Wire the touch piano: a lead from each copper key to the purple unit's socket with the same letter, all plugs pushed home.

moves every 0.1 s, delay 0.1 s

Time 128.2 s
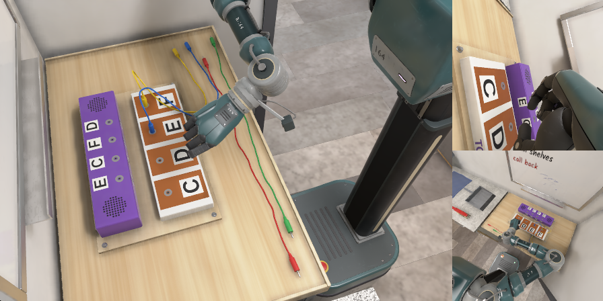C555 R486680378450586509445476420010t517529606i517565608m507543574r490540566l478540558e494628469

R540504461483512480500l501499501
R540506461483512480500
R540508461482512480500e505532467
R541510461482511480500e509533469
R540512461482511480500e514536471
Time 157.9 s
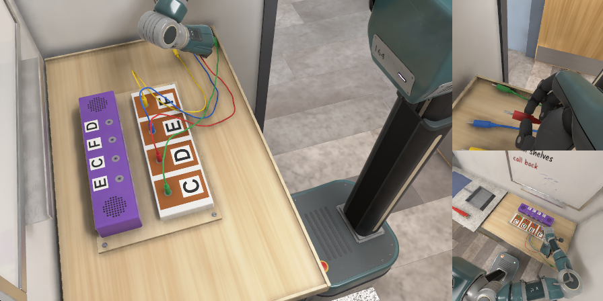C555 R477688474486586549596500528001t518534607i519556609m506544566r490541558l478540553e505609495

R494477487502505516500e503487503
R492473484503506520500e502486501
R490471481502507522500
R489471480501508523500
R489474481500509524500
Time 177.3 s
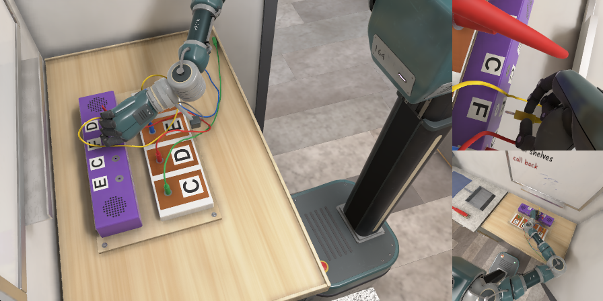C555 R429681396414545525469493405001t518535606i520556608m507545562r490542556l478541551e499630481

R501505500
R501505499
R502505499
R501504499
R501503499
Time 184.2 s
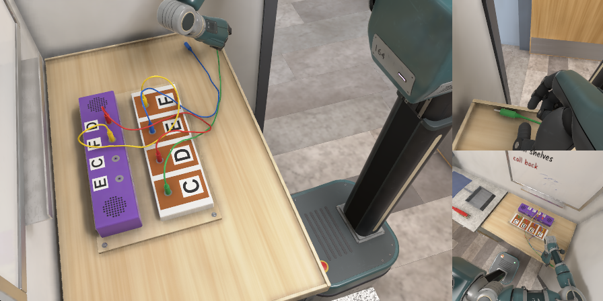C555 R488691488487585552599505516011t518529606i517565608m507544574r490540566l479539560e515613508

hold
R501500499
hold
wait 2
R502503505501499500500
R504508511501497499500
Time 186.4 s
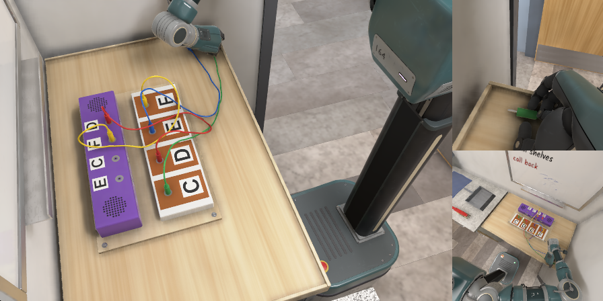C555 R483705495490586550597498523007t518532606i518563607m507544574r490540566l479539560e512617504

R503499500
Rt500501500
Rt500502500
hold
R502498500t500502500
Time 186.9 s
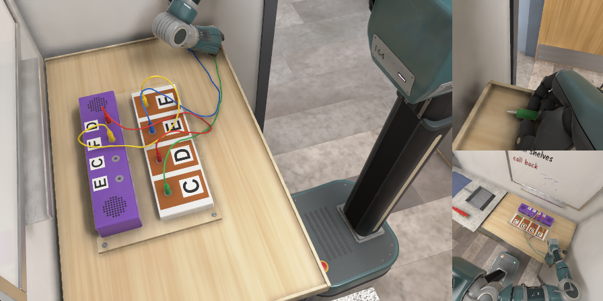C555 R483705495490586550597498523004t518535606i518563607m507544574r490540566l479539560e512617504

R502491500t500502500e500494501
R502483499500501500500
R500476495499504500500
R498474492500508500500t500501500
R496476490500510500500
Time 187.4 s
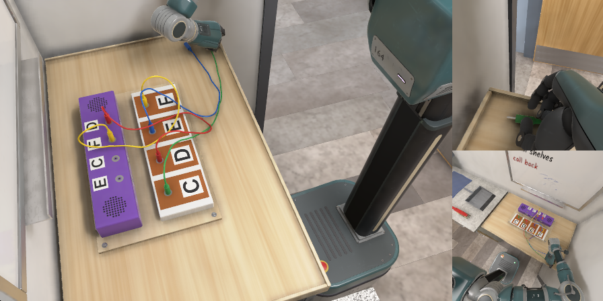C555 R483697494492587549598498519003t518537606i518565607m507544574r490540566l479539560e513614506

R495479489500511500500t500497500i500499500
R496483490500509500500t500499499i500497499m500500499r500500499l500500499
R498488493500507500500t500501500i500496500m499500500r500501500l500501500
R500494496i500496500r500500501l500500501
Ri501496501m500500501r500500501l500500501
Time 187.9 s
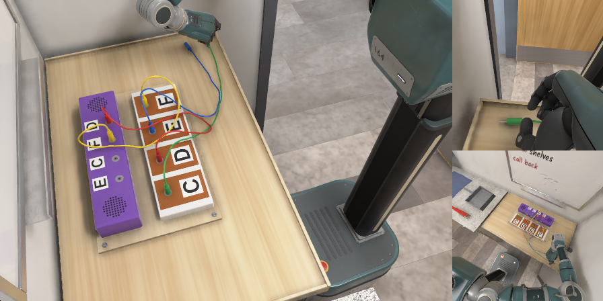C555 R481689490500587550600498504002t518536606i518563607m506544574r490540565l479539559e512612504

Ri501496500
Ri501495500
Rt500501500i500495500
Ri500495500
R501499500t500502500i500495500
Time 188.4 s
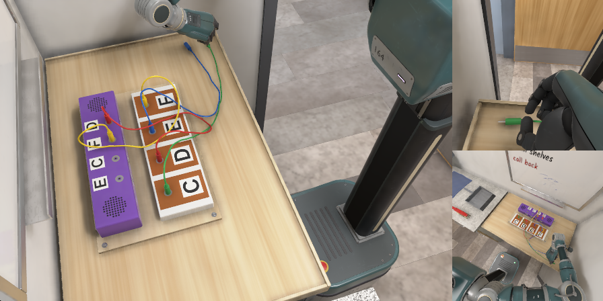C555 R481688489500587550600498503000t518538606i519556608m506543574r490540566l479539560e512612504

R501498500t500496500i500504500
R503492498501496501500t500490500i499511500
R505486497501491501500
R508488495501486501500
R509496495501483501500
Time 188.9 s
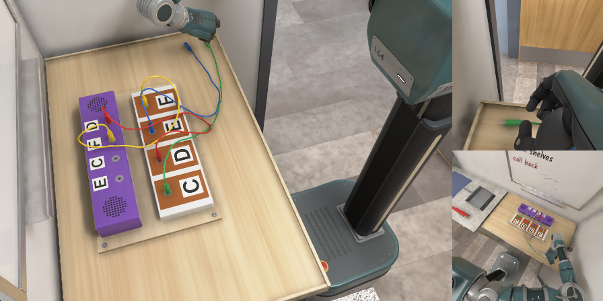C555 R482685489495586550599499512009t518530606i518564608m506544575r490540566l479539560e514611506

R508509495500482501500
R507520495499483501500
R506523496499487500500e497503497
R505518498500492500500
R503510499
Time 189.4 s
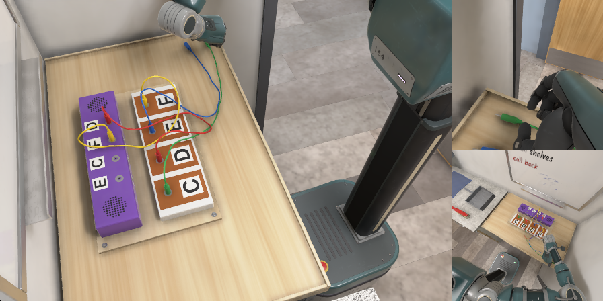C555 R484691487481586547593500538010t518529606i518565608m506544575r490540566l479539560e514612506

R502503499500499500500
hold
hold
hold
R501505506
R500511512
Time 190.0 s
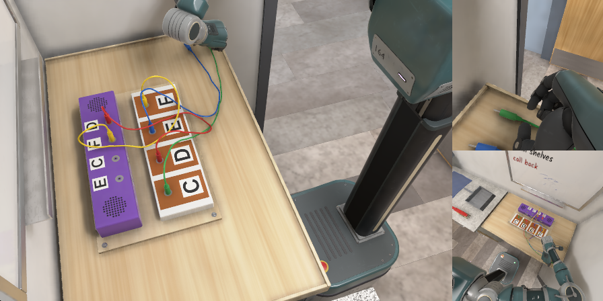C555 R485694487480586546591500541010t518529606i518565608m506544575r490540566l479539560e513613506

R500515516500500499500
R500516516
R499515512501500499500
R499513507
R499509502
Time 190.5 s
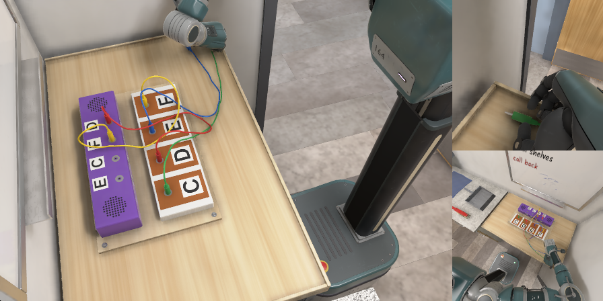C555 R484702495481586547591498541010t518529606i518565608m506544575r490540566l479539560e514616506

R499506500
R498505498
R498505498
R499503498i499501500
hold
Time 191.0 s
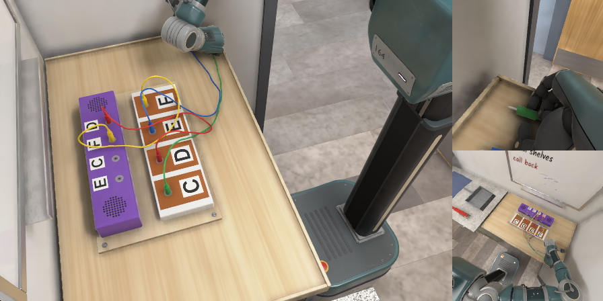C555 R483705494481586547591498541009t518530606i518564608m506544574r490540566l479539560e512616504

Ri499501500
Rt499499501
Ri499502501
Rt499498501
R502501500t499504501i500496501
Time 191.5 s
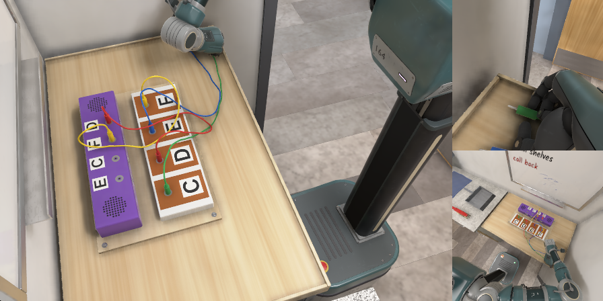C555 R482705494481586547591498541009t518530606i518565607m506544574r490540566l479539560e512617504

R503500500
R503499501i500495500
Ri501495500
R502500500t500502500i501495500
Ri501495500
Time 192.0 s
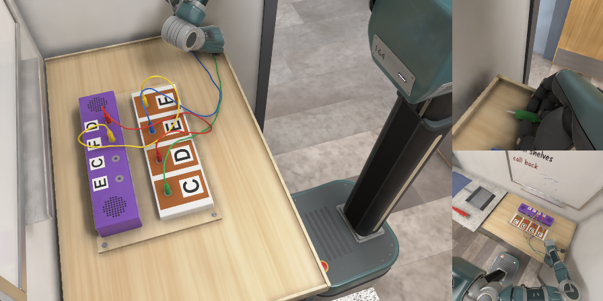C555 R483705495481586547591498541002t518534607i518559608m506543574r490540566l479539560e513616505

Rt500499499i500499499
Rt500502498i500497498m500500499r500500498l500500498
R502496500t500505496i501495496m500500497r500500497
R502488500t500507496i501494496r500500497l501500497
R500480498500502501500t500503498i500496498m500500497r500500497
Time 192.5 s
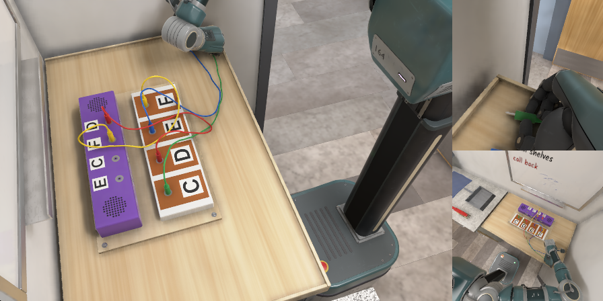C555 R483705495481586547591498541001t518534606i519557607m506543573r490540565l478539559e513616505

R498475493500505501500t500502500i500497500m500500497r500500497l501501497
R497475490500509500500m500500497r500500497e497491498
R496477489500511500500m500500497r500500497l500500498
R495480489500510500500m500500497r500501498l500500498
R497485491500508500500
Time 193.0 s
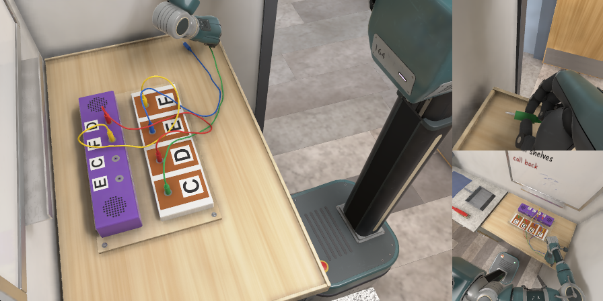C555 R481692491487586549596498528001t518534606i518557608m507544568r490540560l479540554e513612505

R499490495500506500500t500504498i501496498m500501498r499501499l500501499
hold
R501498499
hold
hold
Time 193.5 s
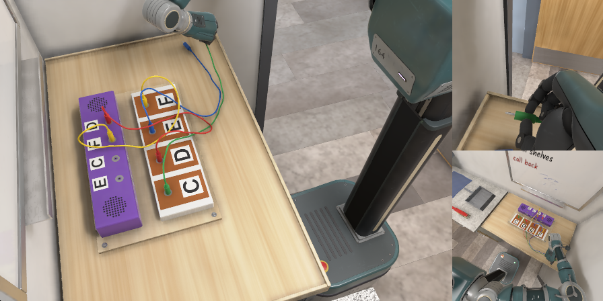C555 R481689489490587549598498522001t517534606i519556608m507545565r490541559l478541553e512612504

R499494493501501505500
R497488485503502511500
R495481477504504517500
R493477471504505521500
R491475467503505524500
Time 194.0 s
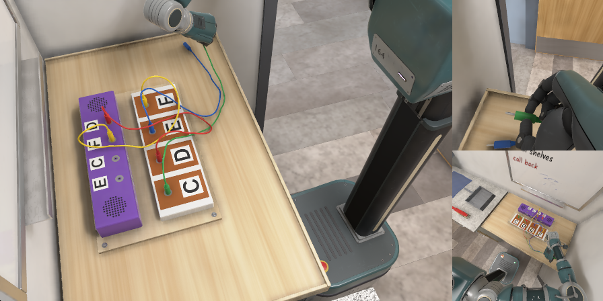C555 R478683482477581553597516518001t517534606i519556608m507545565r490541559l478541553e512609504

R491476465502506525500
R490478465501507526500e492489490
R490480465499507526500
R489481465497507526500
R489482465496507525500
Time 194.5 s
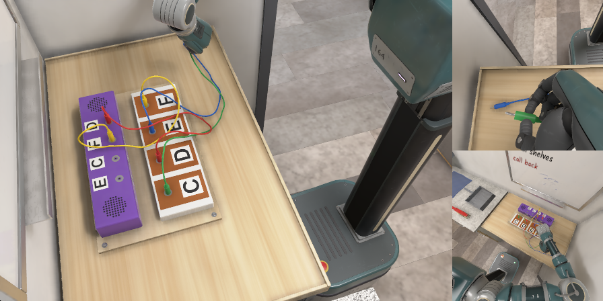C555 R471672466451565559584554510001t517534606i519556608m507545565r490541559l478541553e508605499

R489484465494507525500
R489485465492507524500
R489486464489507524500
R488487464488507523500e493493489
R488488465486507522500t501504499r500501499
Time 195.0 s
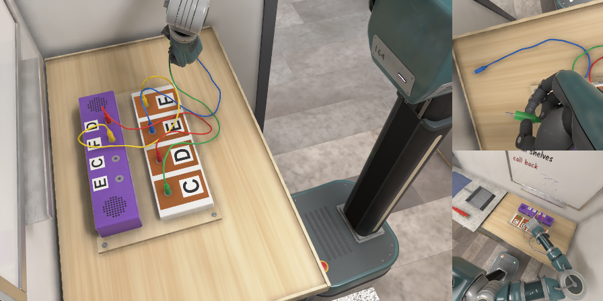C555 R464663447434546560551585491001t517534606i519556608m507545565r490541559l478541553e503602492

R488489464485506521500l500500499
R488491464484505520500t501505498i501495498m500500499
R487491464482505519500i501494497r500501499l500501499
R488492465480505518500t501506497m500500498r500501499
R488493465479504516500t501507496i501493496r500501499l500501499
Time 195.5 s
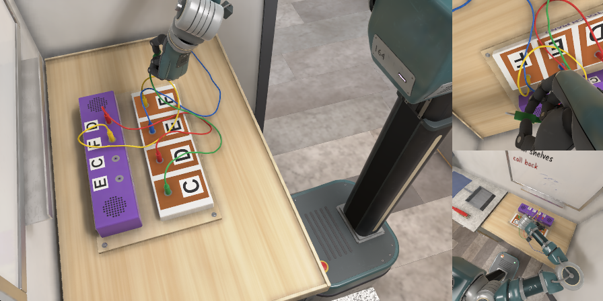C555 R455657426425535556510590458001t518534607i519556608m507545564r490542557l478541552e499602484

R488494465478503515500t501508496
R487496464477503514500i501492496r500500499e496506493
R487497465476502512500t500508496
R487498465476501511500
R487499465475501509500
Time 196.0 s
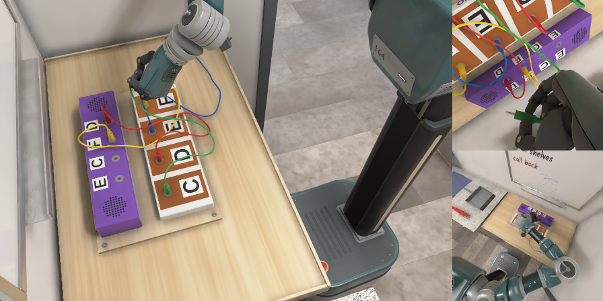C555 R448655409420537548488568428001t518535606i519556608m507545563r490543556l478542551e497605481

R487501465475500508500
R487503466474498507500
R487505466474498506500
R487508466474497504500
R487513467474496503500e500526496
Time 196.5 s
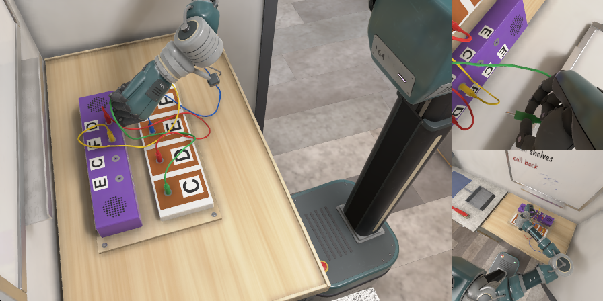C555 R440656390415544529480525405001t518535606i519556608m507545563r490543556l478542551e495615478

R488524473477496502500e502532496
R490534481481496501500e505538497
R493541494489497501500e507535500
R496542506
R497534511
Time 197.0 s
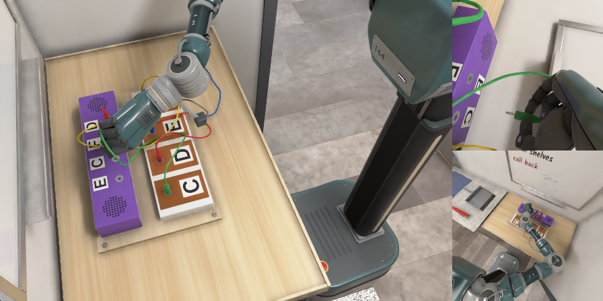C555 R434673378412548507486489402001t518535606i519556608m507545563r490543556l478542551e497634476

R498523512t500505498i501495498
R499512507t500504498i501496498
Rm500500501r500500501l501499501
hold
Rm500500502
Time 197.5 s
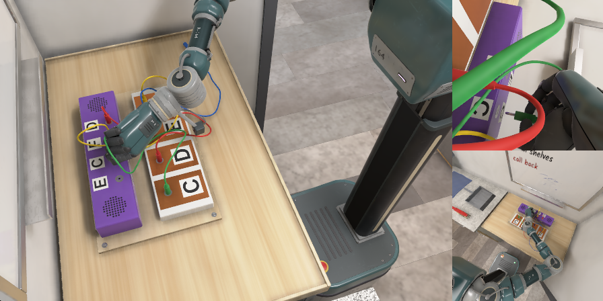C555 R433681381412547507486489402001t517534607i519556608m507545564r490543557l478541552e499637478

hold
R502502500
R502504500501500500500
R502505500
R501504500
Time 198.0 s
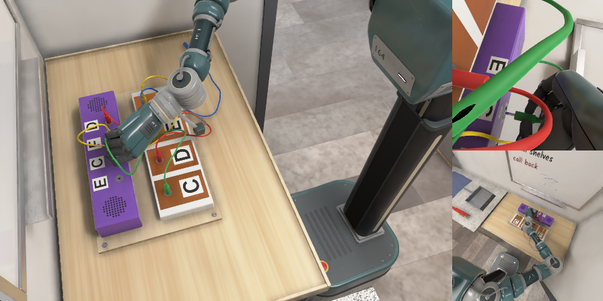C555 R433683382412547507486490402001t517534607i519556608m507545565r490543557l478541552e499638478

R501504499
R501503499
R502502499
R502502500
hold
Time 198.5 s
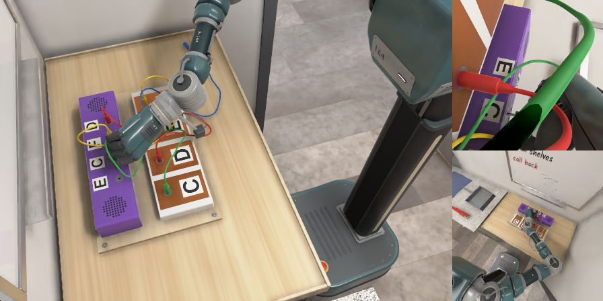C555 R433685382412547507486490401001t517534607i519556608m507545565r490543557l478541552e500639478

hold
hold
R501501500t501507496i501493496r500499501l500500501
Rt502512494i502489494
R502503500t502514493i502487492m500500499r500500499l501500500
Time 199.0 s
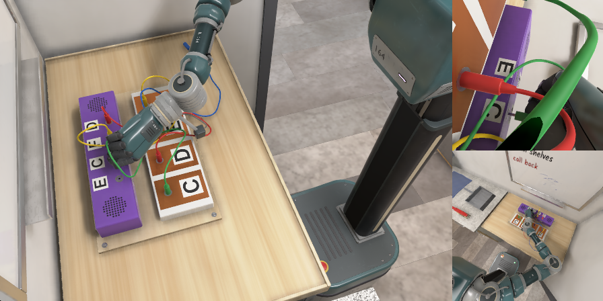C555 R433685382412547507486490401001t517534606i519556608m507545565r490542558l478541553e500639478

R502505500t502517491i503485490l500501499
R502507500t502519489i502482488m500500498r500501498
R503507501t503521486i503480485
R502508500t504523484i504478483l500500499
R502509500t505525483i505476481
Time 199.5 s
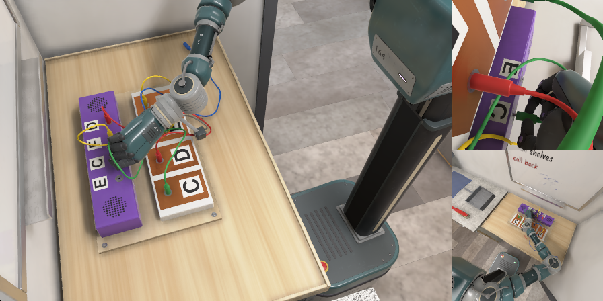C555 R433687382412547507486489402000t516536606i519556609m507545563r490543556l478542551e500641478

R502510500
R503511500
R503511501
R504512501e501502500
R504512501
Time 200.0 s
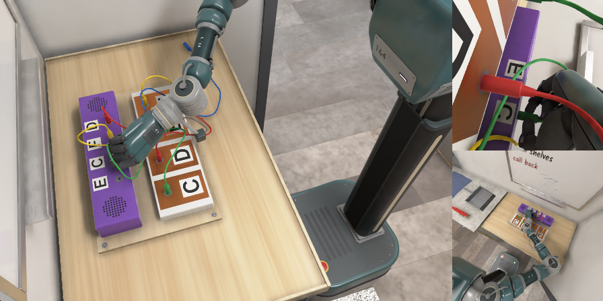C555 R433688382412547507486489402000t515537606i518557609m507545563r490543556l478542551e501642477

hold
hold
R503506500t504513493i503486491
R502500499t501500500i500499500
R501499499t500499500i500501500
R501499500t500498500i500502500
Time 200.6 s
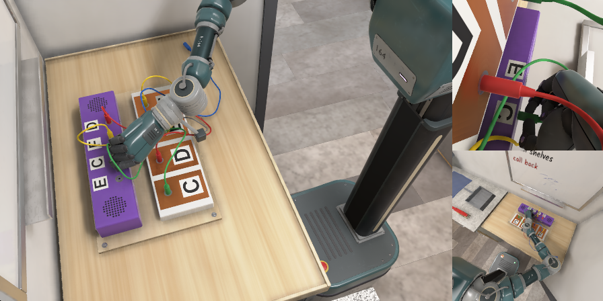C555 R433688382412548507486489402000t514536606i518557609m507545563r490543556l478542551e500641477

R502499500t500498500i500502500
R504497500t500497500i499503500
R510491498t501493501i499509499m500499504r500500503l501499503
R516483498t502496500i499507499m500500506r500499504l500499503
R519472499503500500500t503498500i500503499m500500506r500498507l501498506
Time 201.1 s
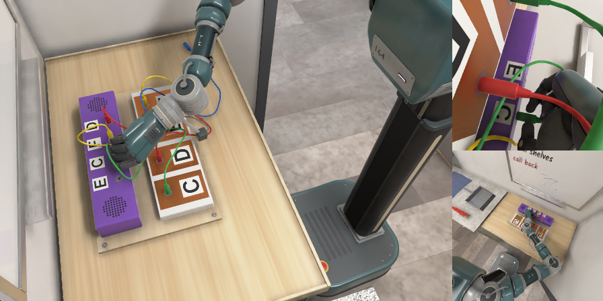C555 R435687382412548507486490402007t514531606i518562609m507544564r490543557l478541552e500640478

R518462504507501501500m500500506l500499503
R515456514515502502500m500499505r500501503l500500503
R513456524523503502500r500500502l500500502e494457508
R512460530528503501500r500500502e495455505
R512466531529503499500m500500501
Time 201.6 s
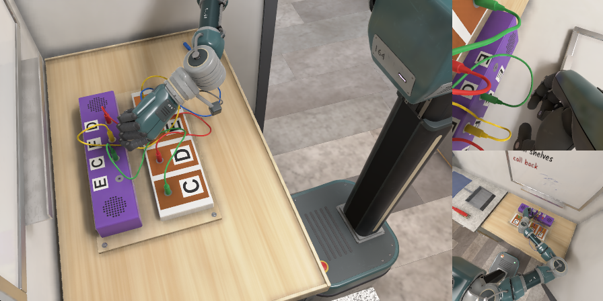C555 R443668388412543518484509402010t517529606i518565608m507543573r490542564l478540558e498626482

R512472532530502498500r500499501l501500501
R512477532530501497500r500499501
R511482531529500496500
R511485531528499494500l500499501
R511488532528498492500
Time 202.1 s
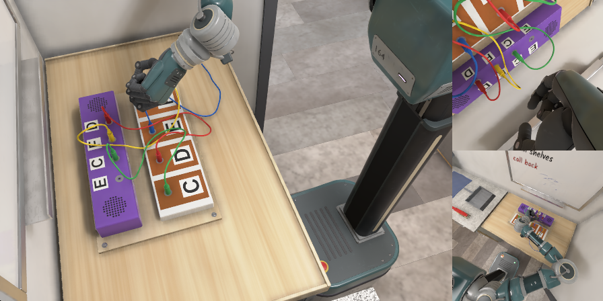C555 R449652407413529541485562423010t517529606i518565608m507543574r490540566l479540559e498607484

R511491532528497491500
R510494532527497490500
R510496532526497488500
R511499532525496486500e505488505
R511501531524495485500
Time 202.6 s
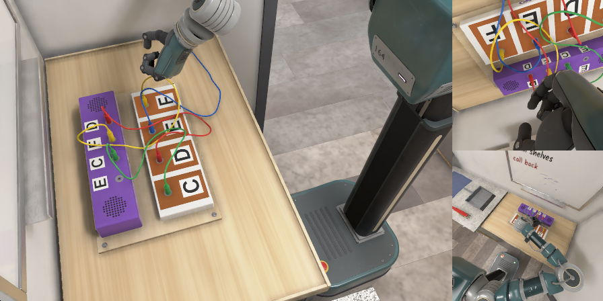C555 R455648425415524547505592462010t517529606i518565608m507543574r490540566l479539560e501600487

R510504531523494484500
R510506532522494482500
R511509532520494480500
R511511531518493479500
R510513531517493479500
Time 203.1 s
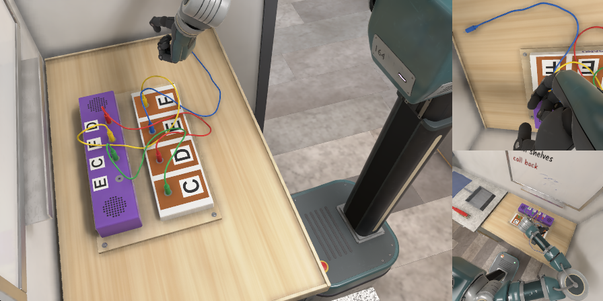C555 R460652442418533548539592502010t517529606i518565608m507543574r490540566l479539560e504599492

R510516531516493478500
R510519531514493476500
R510521531512492475500
R509523531510492475500e506504508
R509526530508493474500
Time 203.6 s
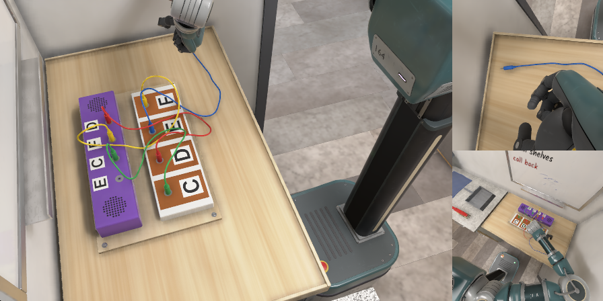C555 R465663459430554547571563532010t517529606i518565608m507543574r490540566l479539560e507602497

R508529529506493474500
R508533529505493474500
R507533526503494476500
R507532523501495479500
R506530520500495482500
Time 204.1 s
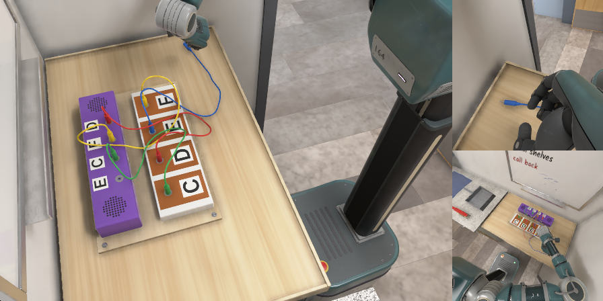C555 R470680475456577546586523545010t517529606i518565608m507543574r490540566l479539560e508607500

R505529518500495484500
R504524514500496486500
R503518510500498489500
R503510505500499494500
R502503502
